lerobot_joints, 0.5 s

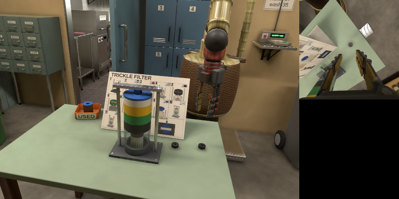R joints 14 17 38 92 -1 33 33, 547 -127 201, -1 -1 -100, 72 70 -1, 50. Torso joints 305. Camera 1337 -331 572, -92 -3 -40, -5 100 4
{"j1.pos": 13.7, "j2.pos": 16.7, "j3.pos": 38.1, "j4.pos": 92.4, "j5.pos": -0.7, "j6.pos": 32.9, "j7.pos": 32.5, "grip.pos": 38, "t1.pos": 305.4}

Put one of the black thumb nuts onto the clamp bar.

{"j1.pos": 12.5, "j2.pos": 27.1, "j3.pos": 43.0, "j4.pos": 87.6, "j5.pos": -0.1, "j6.pos": 22.2, "j7.pos": 19.8, "grip.pos": 38, "t1.pos": 305.4}
